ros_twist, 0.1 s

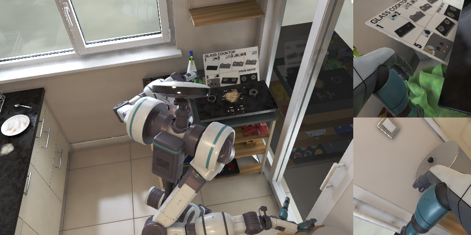R 83 -616 249, 95 -27 -17, -29 -95 -12, 119, tips 21 -14 152, 30 130 154, 6 130 155. L 825 370 66, 35 7 -93, -92 21 -33, 80, tips 21 -8 153, 30 -108 155, 6 -108 155. Base. Camera -701 -526 1660, 54 39 -74, 51 -86 -8

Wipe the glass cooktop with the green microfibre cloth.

right_twist: {linear: {x: 0.000, y: 0.000, z: 0.000}, angular: {x: 0.00, y: 0.00, z: 0.00}}
right_gripper: {position: 0.119}
right_thumb: {thumb_x: 0.000, thumb_y: 0.000, thumb_z: 0.000}
right_index: {index_x: 0.000, index_y: 0.000, index_z: 0.000}
right_middle: {middle_x: 0.000, middle_y: 0.000, middle_z: 0.000}
left_twist: {linear: {x: 0.005, y: 0.004, z: -0.119}, angular: {x: 0.00, y: 0.00, z: 0.00}}
left_gripper: {position: 0.080}
left_thumb: {thumb_x: 0.000, thumb_y: 0.000, thumb_z: 0.000}
left_index: {index_x: 0.000, index_y: 0.000, index_z: 0.000}
left_middle: {middle_x: 0.000, middle_y: 0.000, middle_z: 0.000}
cmd_vel: {linear: {x: 0.000, y: 0.000}, angular: {z: 0.00}}
